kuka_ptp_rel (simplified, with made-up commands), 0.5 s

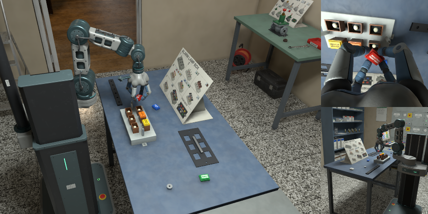R joints 105 1 -5 123 0 62 -65, -58 -431 155, 0 0 -100, 76 -65 0, 40, tips 0 -29 157, 25 0 155, 0 30 158, -24 0 156. Torso joints 594. Base. Camera -1292 -91 1045, 75 -29 -60, -33 -94 3

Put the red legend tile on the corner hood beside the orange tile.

PTP_REL {A1 -7.58, A2 12.07, A3 0.79, A4 -0.15, A5 -0.24, A6 -0.92, A7 41.54}
GRIP(24.8)
